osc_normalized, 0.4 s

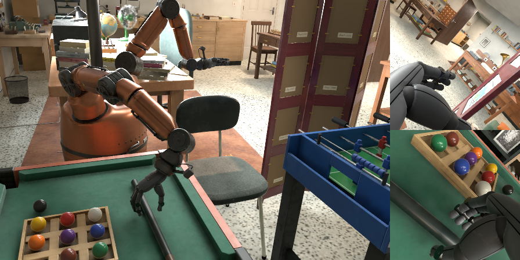R 552 -479 769, 11 -11 -99, -68 -73 1, 45, tips 13 11 104, 18 68 106, 3 69 105, -10 69 102. L 386 569 1006, 96 26 2, 26 -96 8, 81, tips 13 10 103, 18 -89 104, 3 -89 105, -11 -90 102. Camera 982 -1156 1359, -37 84 -39, 91 42 5

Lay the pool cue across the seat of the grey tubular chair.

[0.004, -0.004, -0.116, 0.000, 0.000, 0.000, -0.12, 0.000, 0.000, 0.000, 0.000, 0.000, 0.000, 0.000, 0.000, 0.000, 0.000, 0.000, 0.000, 0.000, 0.000, 0.000, 0.000, 0.000, 0.000, -1.00, 0.000, 0.000, 0.000, 0.000, 0.000, 0.000, 0.000, 0.000, 0.000, 0.000, 0.000, 0.000]
